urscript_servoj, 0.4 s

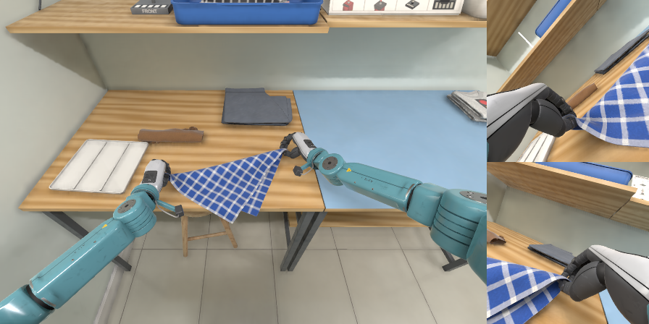R joints 61 28 -85 57 -53 -12 150, 680 -142 828, 42 44 -79, 88 1 48, 1, tips 16 42 122, 21 56 123, 4 60 124. L joints 18 32 -37 98 -33 -44 73, 567 244 831, 56 6 -82, -82 -8 -57, 0, tips 15 -43 123, 21 -54 125, 4 -53 124. Torso joints 322. Base. Head 0 49. Camera 141 0 1376, 66 0 -75, 0 -100 0
servoj([1.0648, 0.4836, -1.4878, 1.0007, -0.9185, -0.2056, 2.6117]) # right
rq_move(252) # right
set_thumb([0.016, 0.042, 0.122]) # right
set_index([0.021, 0.056, 0.123]) # right
set_middle([0.004, 0.060, 0.124]) # right
servoj([0.3105, 0.5613, -0.6434, 1.7142, -0.5724, -0.7622, 1.2720]) # left
rq_move(255) # left
set_thumb([0.015, -0.043, 0.123]) # left
set_index([0.021, -0.054, 0.125]) # left
set_middle([0.004, -0.053, 0.124]) # left
set_torso([0.322])
set_base([0.000, 0.000, 0.0000])
set_head([0.0006, 0.8489])

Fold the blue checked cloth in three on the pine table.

servoj([1.0106, 0.4664, -1.3955, 0.9803, -0.9298, -0.1847, 2.5451]) # right
rq_move(255) # right
set_thumb([0.017, 0.044, 0.121]) # right
set_index([0.021, 0.054, 0.123]) # right
set_middle([0.004, 0.060, 0.123]) # right
servoj([0.3114, 0.5653, -0.6431, 1.7241, -0.5664, -0.7682, 1.2674]) # left
set_thumb([0.017, -0.052, 0.119]) # left
set_index([0.021, -0.046, 0.122]) # left
set_middle([0.004, -0.052, 0.123]) # left
set_torso([0.320])
set_head([0.0006, 0.8467])
